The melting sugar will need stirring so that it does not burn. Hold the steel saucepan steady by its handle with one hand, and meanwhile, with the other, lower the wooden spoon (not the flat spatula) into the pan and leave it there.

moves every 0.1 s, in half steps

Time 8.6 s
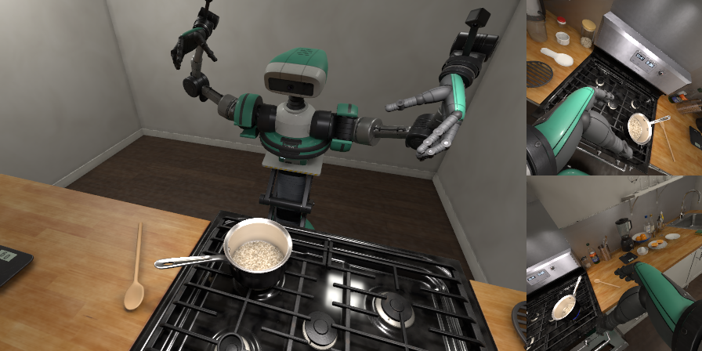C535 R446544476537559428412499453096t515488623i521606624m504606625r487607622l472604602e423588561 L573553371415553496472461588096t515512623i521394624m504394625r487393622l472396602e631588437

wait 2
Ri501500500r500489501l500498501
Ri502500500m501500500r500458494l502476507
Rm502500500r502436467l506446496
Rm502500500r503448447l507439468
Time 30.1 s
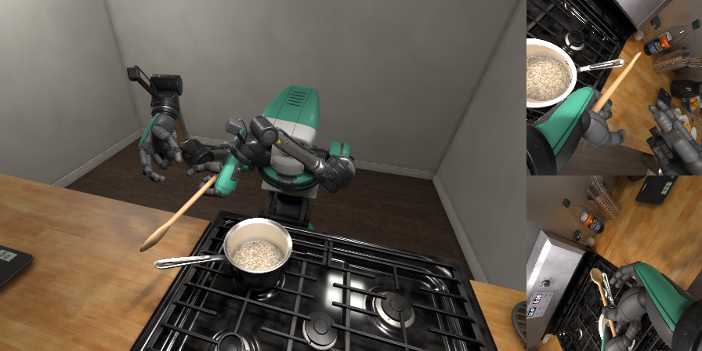C535 R448580370557541429424559473046t515516625i524577625m507578625r490540566l479539559e441620453 L458596378409534522493432573007t515482624i520459565m505460564r490462559l479463555e558615419

R511504483495480534500 L528500483483510494500i499497498
R511504483495480534500 L531500480480512492500i500497498
R511504483497480533500 L536500476478514491500i501498498
R511506483496480531500 L537500474475514490500i502500499
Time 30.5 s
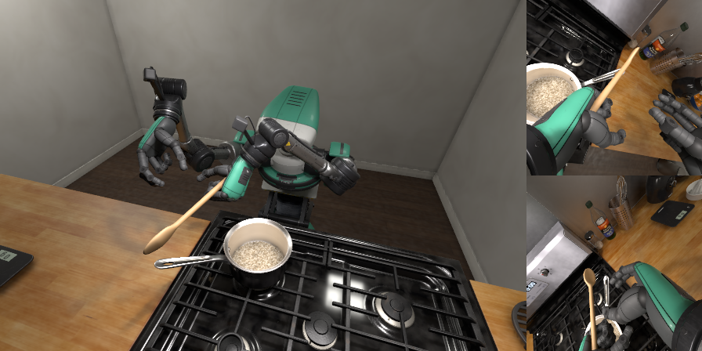C535 R449582367556552435418542462046t515516625i524577625m507578625r490540566l479539559e442619453 L463596374412541524496442582009t515482624i520456562m505460564r490462559l479463555e562616417

R511506483496480531500 L541498472475514490500i502502500
R511506483495480534500 L542498474475514490500i502503501
R512504485495482534500 L542500474474516488500i501503501
R512504485495482534500 L542500474472516489500i499502502
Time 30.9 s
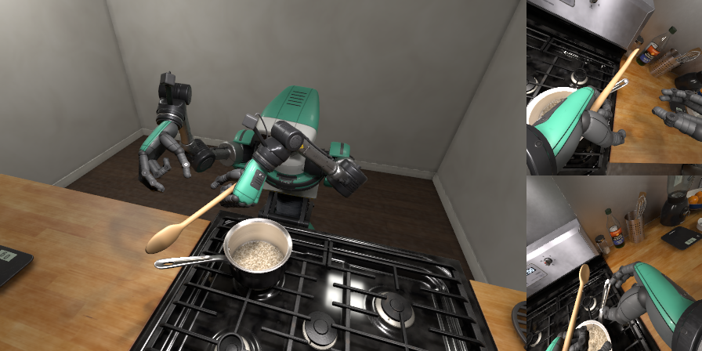C535 R451583364551563442417521449046t515516625i524577625m507578625r490540566l479539559e443619452 L472597368418552525501458591008t515482624i522459563m505460564r490462559l479463555e567617415

R511504483496480531500 L541500472473516491500i497501502
R511506483496480531500 L543500472475514490500i498499502
R513506484497480533500 L542500474475514490500i498498501
R512506485495480534500 L542500474474514488500i499496499
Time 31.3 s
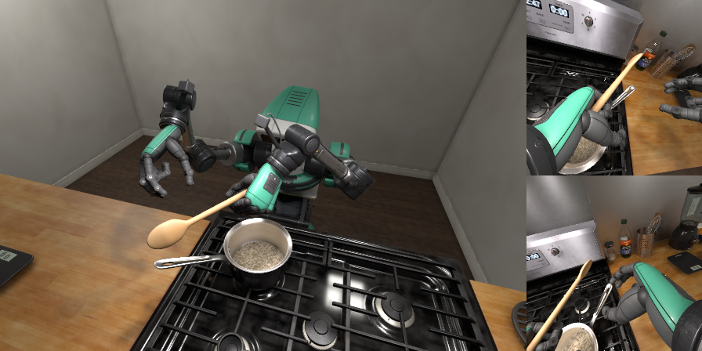C535 R453585361544573447423501437046t515516625i524577625m507578625r490540566l479539559e444619451 L481597362425563523509476597008t515482624i520459565m505460564r490462559l479463555e572618413

R512506485495480532500 L542500474474516488500
R510508486496480531500 L542500474475516490500i501498497e531498497
R508510486496478531500e494502500 L540502475473516491500i502500497e532504495
R509510488496476531500 L542502474473514491500i502502496
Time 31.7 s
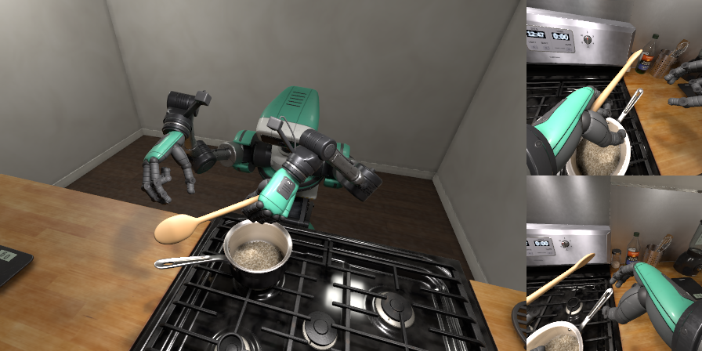C535 R455588357534581452435483426046t515516625i524577625m507578625r490540566l479539559e444620451 L490598357433572518518493598009t515482624i520456563m505460564r490462559l479463555e578618412

R507510491496476529500 L540502475473516491500i502504498
R505514492497474527500 L541506472475516490500i502504499
R503516490497474527500 L540510470475516490500i501503502
R503516490498474529500 L540512470475516490500i499501505
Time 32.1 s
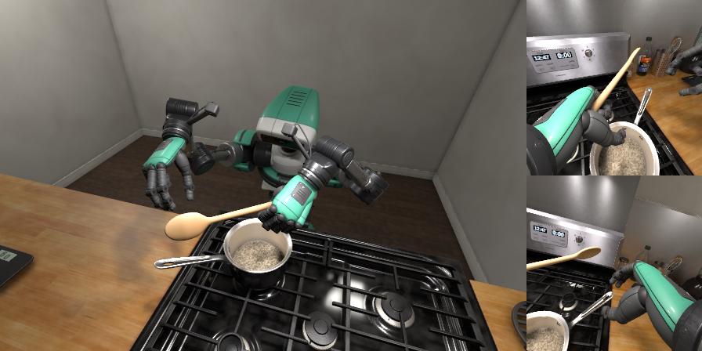C535 R456591356525586455455470416046t515516625i524577625m507578625r490540566l479539559e443622451 L498600350440579511529509595007t515482624i522460561m505460564r490462559l479463555e583621411

R505516492498474529500 L537514472473516491500i498499505
R505514492498474529500 L538514471474516493500i498497503
R504514492495474527500 L538516471476516492500i499495501
R504516492497474527500 L538516471475516490500i499496500
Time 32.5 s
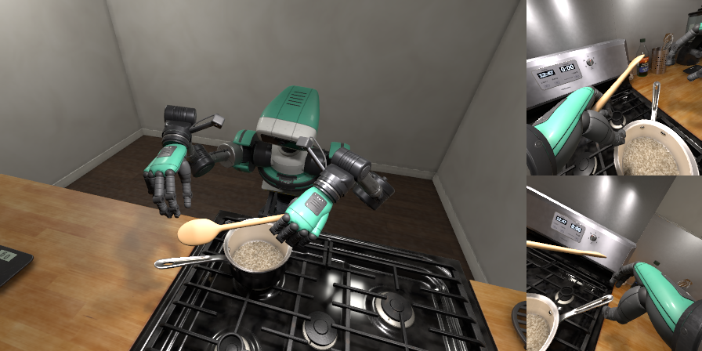C535 R456594354515589458478461410046t515516625i524577625m507578625r490540566l479539559e442624451 L506603344446584502541524588008t515482624i520458566m505460564r490462559l479463555e588625410

R504516492497474527500 L538516471473516491500i499497498
R505516492498474529500 L538518471474518493500i500499495
R506516494498474529500 L540518470476518492500i501501495
R506516494498474529500 L538518471475516490500i502503496
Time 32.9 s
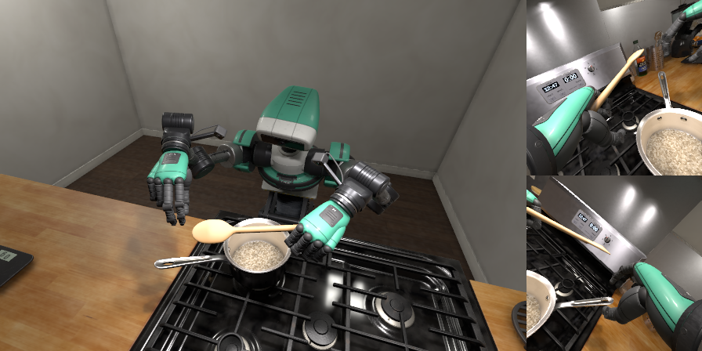C535 R457598352505591458504458409046t515516625i524577625m507578625r490540566l479539559e442626450 L515607337451587493553536576009t515482624i520456562m505460564r490462559l479463555e592629409

R504516492497474527500 L538516471475516490500i502505498
R504516492497474527500 L537516472476516492500i502504499e520512501
R504516494497474527500 L537516472476516492500i501503502
R504516494497474527500 L535516474478514491500i499500505
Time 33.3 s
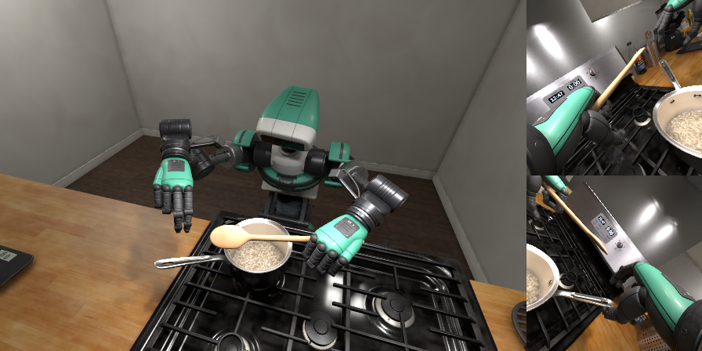C535 R457601350495590457529460413046t515516625i524577625m507578625r490540566l479539559e442627450 L523611331455588482564545563007t515482624i522461561m505460564r490462559l479463555e596631409

R504512494498476524500 L529512479481514494500i498498505
R502510495497480522500 L525512482483512495500i498496503
R503508497498486518500 L520510486486508497500i499495501
R503508497498488513500 L517506489490506495500i499496500
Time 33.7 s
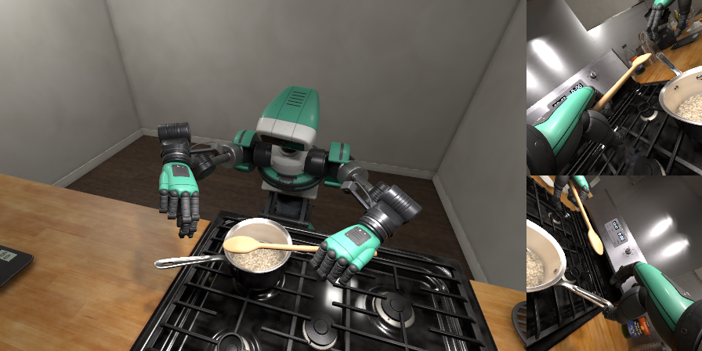C535 R458604349487588454548466419046t515516625i524577625m507578625r490540566l479539559e443627449 L528614326457587474571550550009t515482624i520456566m505460564r490462559l479463555e597633409

L509502495i500498498
L502500499497502499500i500500495
Li502502495
Li502503497
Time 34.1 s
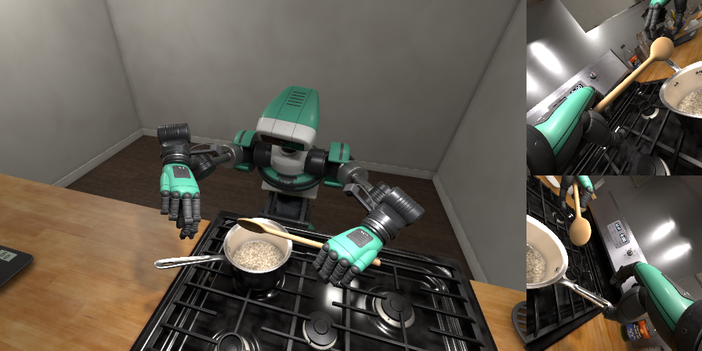C535 R458605349486588454551466421046t515516625i524577625m507578625r490540566l479539559e444627449 L529614325458587473572550548009t515482624i521456562m505460564r490462559l479463555e597634409

R500502500t500503500i500497500m500498500 Li502505498
R497514492t500504499i500499500m500499500 Li501504500
R496528482t501508499i500497500m500497500r500501498l500500498 Li500503501
R494540477t500501500i500499500m499500500r500500501l500500501 Li498500504
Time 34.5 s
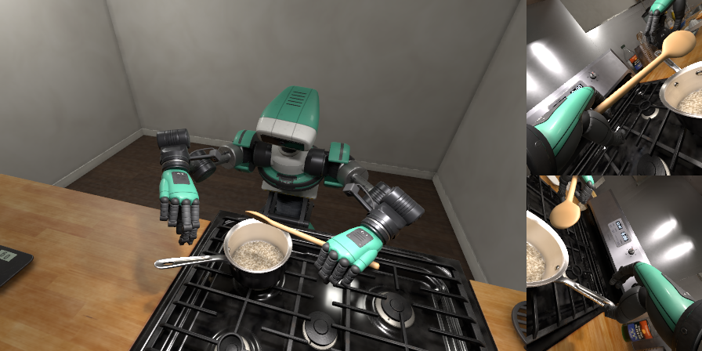C535 R457608346486588454551466421038t515522624i524575625m507576625r490540565l479539559e443628448 L529614325458587473572550548007t515482624i522461562m505460564r490462559l479463555e597634409

R493544475501498502500t500503500i500497500m500498500r499500500l501500500
R494540477t500497500i499500500r500500501l500500501
R495536481t500498500i500501500 Li500497499l499500500
R496530484i500501500 Li500497499
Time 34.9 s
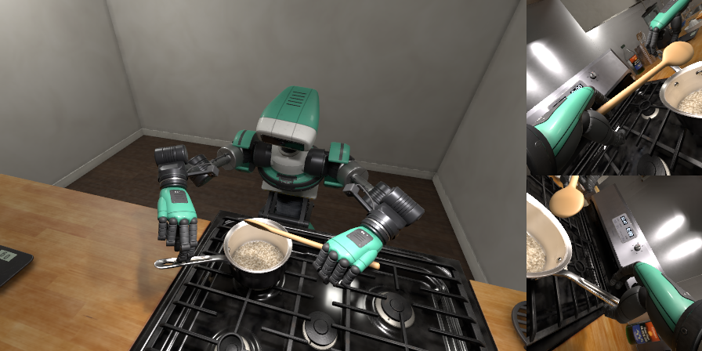C535 R456617342486588454552467421039t515520624i523574625m507574625r490540566l479539560e444633447 L529614325458587473572550548008t515482624i520459565m505460564r490462559l478463555e597634409

R495526487 Li501497499
R496520489 Li501497498
R497514492 Li501498498
Li501500498
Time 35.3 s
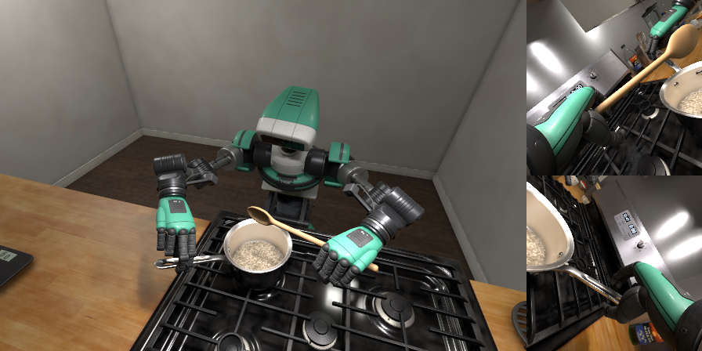C535 R455621339486588454552467421040t515519624i524574625m507574625r490540566l478539560e444635447 L529614325458587473572550548009t515482624i521456563m505460564r490462559l478463555e597634409

R500502500 Li500503499
R500498500 Li499504499
Re496496506 Li498504499
Li498503501
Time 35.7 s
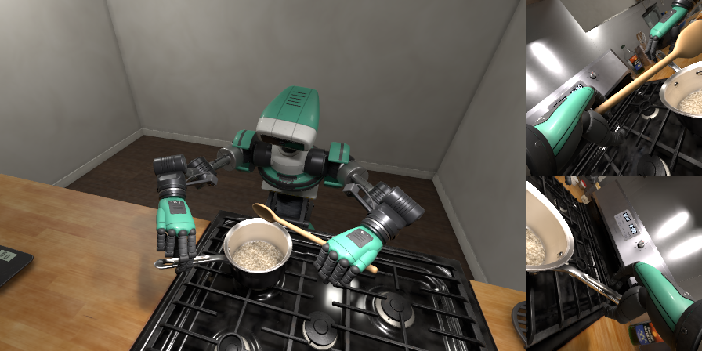C535 R455621339486588454551467421040t515519624i524574625m507574625r490540566l478539560e444635447 L529614325458587473572550548007t515482624i520460562m505460564r490462559l478463555e597634409

Li498501502
Rt500503500i500497500m500498500 Li500498503
Rt500505500i500495500m500496500 Li501496502
Rm500496500
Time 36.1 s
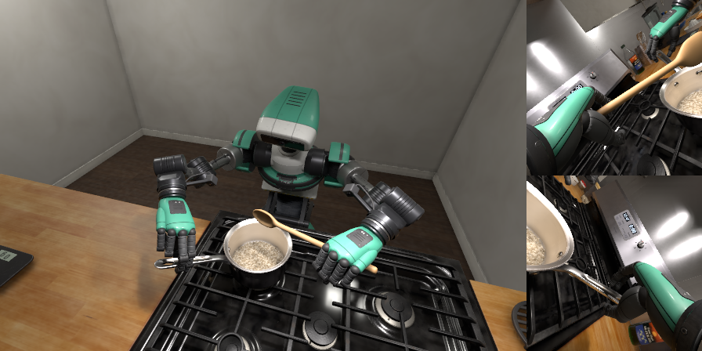C535 R455621339486588454551467421035t515522624i524572625m507572625r490540566l478539560e443634447 L529614325458587473572550548008t515482624i520459565m505460564r490462559l478462555e597634409

Rt500504500i500495500m500496500 Li502498497l501500500
Rt500503500i500495500m500496500 Li502499496
Rt500503500i500495500m500496500 Li502500495
Rt500504500i500495500m500496500 Li501502496
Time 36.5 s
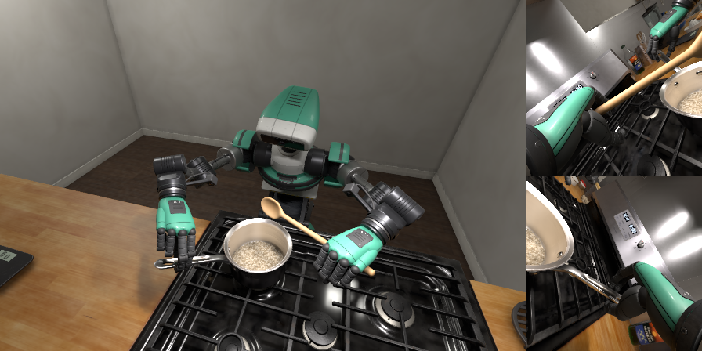C535 R455621339486588454551467421024t515526624i524565625m507567625r490540566l478539560e443634447 L529614325458587473572550548009t515482624i522457561m505460564r490462559l478462555e597634409

Rt500504500i500495500m500496500 Li500503498
Rt500504500i500495500m500496500 Li498503500
Rt500504500i500500499m500496500 Li497502502
Rt500499500i500501500m500495500 Li497501505
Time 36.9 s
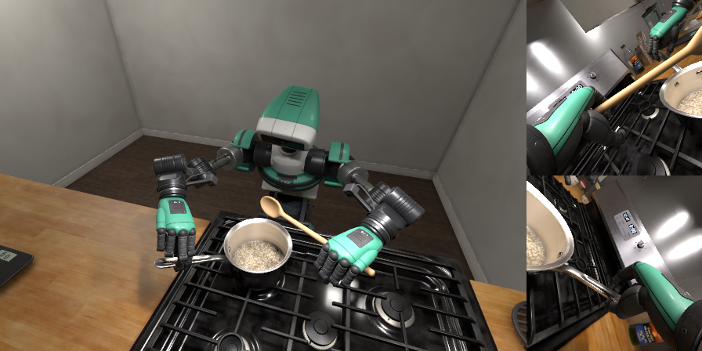C535 R455621339486588454552467421018t515529625i524563625m507563625r490540566l478539560e443634447 L529614325458587473572550548008t515482624i520460562m505460564r490462559l479462555e597634409

Rt500503499i500497499m500500499 Li498499506
Rt500507498i499494499m500498499r500500498l500500498 Li500498505
Rt500508498r500500497l501500497 Li501498500
Li502499497
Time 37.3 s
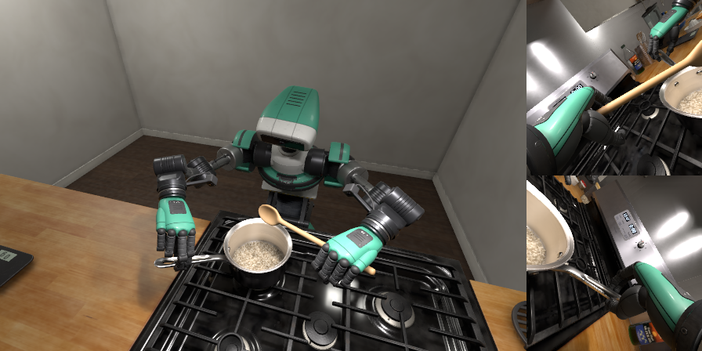C535 R455621339486588454551467421017t515530624i524561625m507562625r490540564l479539558e443634447 L529614325458587473572550548008t515482624i519458567m505460564r490462559l478463555e597634409

Rr500500497l501501497 Lr501500499
R501498502r500500497
Rl500500498 Li500501498
Rr500500497l500500498 Li500501497r499500499
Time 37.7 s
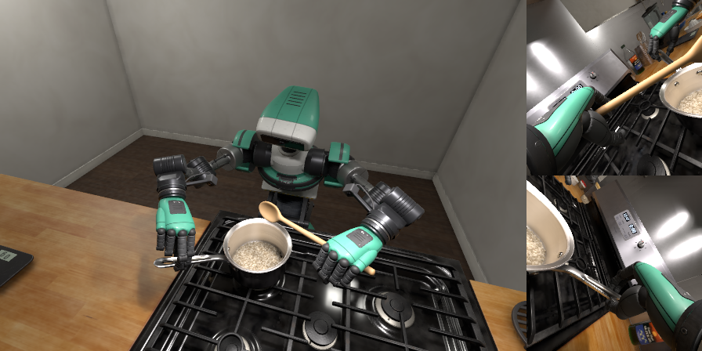C535 R455621339486588454551467421016t515530624i523561625m507562625r491540560l479540555e443634447 L529614325458587473572550548008t515482624i521458564m505460564r491462559l479463555e597634409

L498500501
L491508499494500496500
Rr499501499l500501499 L480516499488498490500
L474524499484498485500
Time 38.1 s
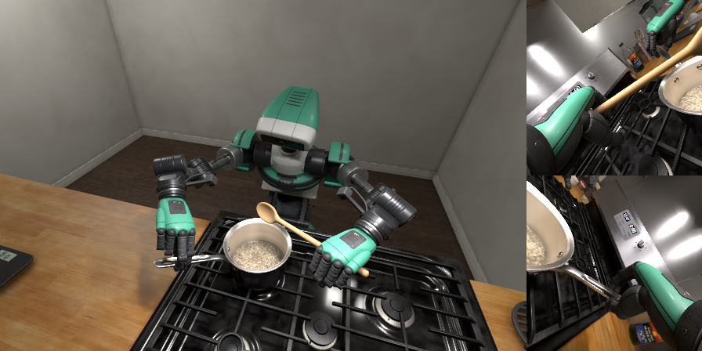C535 R455621339486588454551467421016t515530624i523561625m507562625r490540559l479540553e443634447 L527616325461587470573549547008t515482624i521459562m505460564r490462558l478462555e597635408

L470528498481498483500
Rt501507499m499498499r500501499 L470530498479498484500i500499503r500500501
L470530498479498484500i500498504
L474528503481500483500i500498505
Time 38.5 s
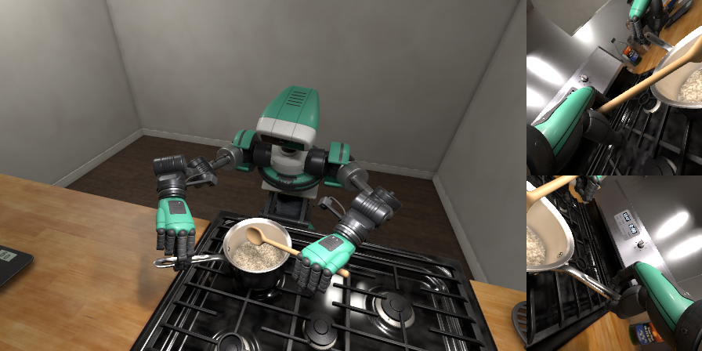C535 R455621339486588454551467421016t515530624i523561625m506562625r490542558l478541553e443634447 L521623324473585455579546540009t515482624i521457565m505460564r490462559l479462555e597638408

L477528506486500484500
L484526508487500488500i499500500r500500499
L488522509490500491500i500501498
L493518509491500493500i500501497r501499498
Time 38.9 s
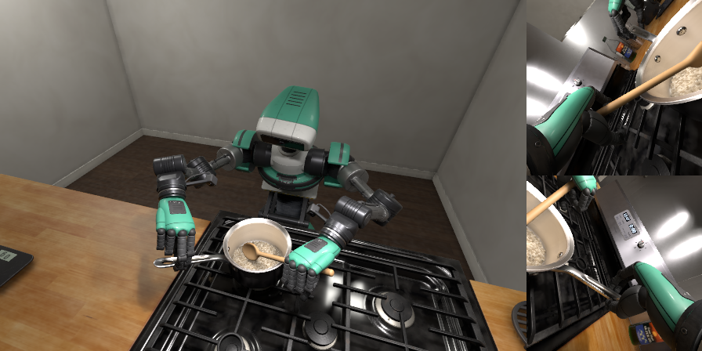C535 R455621339486588454552467421016t515530624i523561625m506562625r490542558l478541553e443634447 L517628325481583448583542537008t515482624i520457565m505460564r490463559l478463555e598640408

L495514508494500494500
Li500501498r500499498
Le505496502
L501498502r499500499
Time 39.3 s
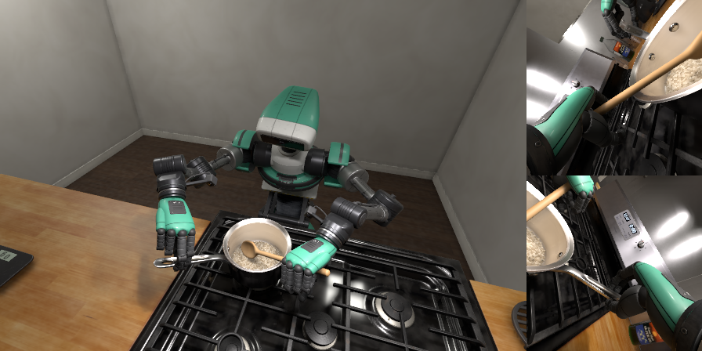C535 R455621339486588454552467421016t515530624i523561625m506562625r490542558l478541553e443634447 L517630325482582446584541536008t515482624i520458563m505460564r490462558l479462555e599641408

Lr498501499
Lr498501500
Lr499501501
Li500499501r500500501
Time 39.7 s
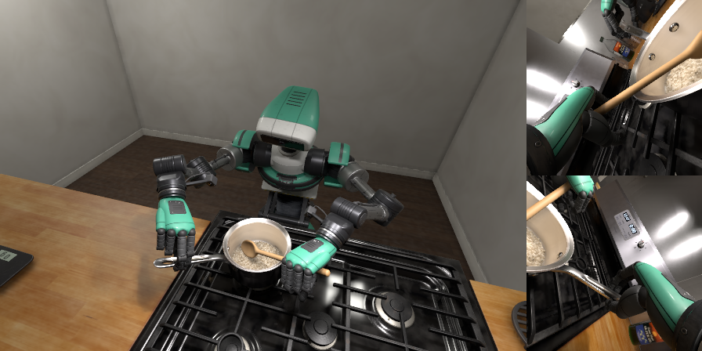C535 R455621339486588454552467421016t515530625i523561625m506562625r490542558l478541553e443634447 L517630325482582446584541536008t515482624i520458563m505460564r489463558l478463555e600641408

Li501499501r501500500
hold
hold
hold
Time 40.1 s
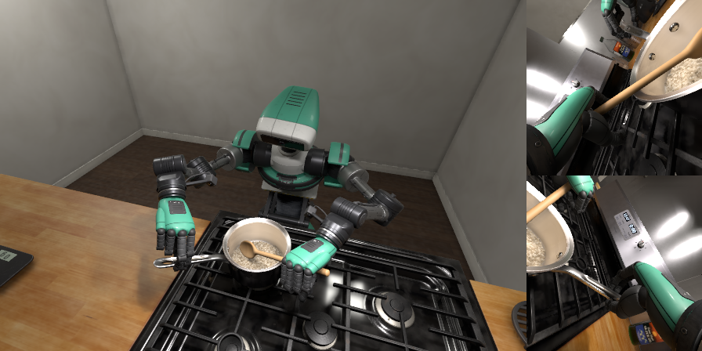C535 R455621339486588454552467421016t515530625i523561625m506562625r490542558l478541553e443634447 L517630325482583446584541536008t515482624i521458564m505460564r490463559l478463555e599641408

Li499500499
hold
hold
Li500501500
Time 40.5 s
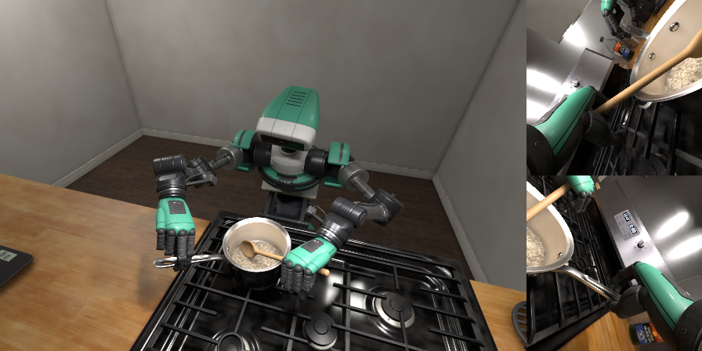C535 R455621339486588454552467421016t515530625i523561625m506562625r490542558l478541553e443634447 L517630325482583446584541536008t515482624i520458563m505460564r490463558l478463555e599641408

hold
hold
hold
hold
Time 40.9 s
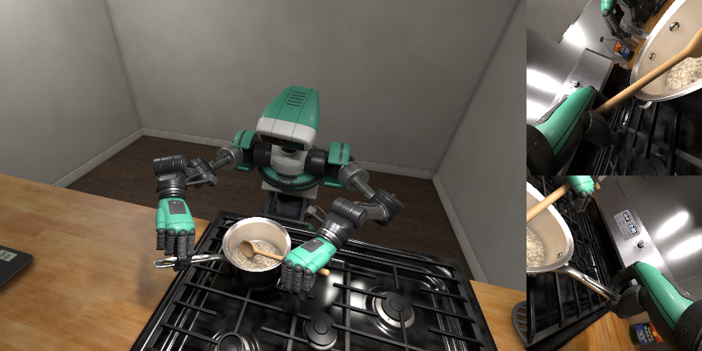C535 R455621339486588454552467421016t515530625i523561625m506562625r490542558l478541553e443634447 L517630325482583446584541536008t515482624i521458564m505460564r490463558l478463555e599641408

hold
hold
hold
hold
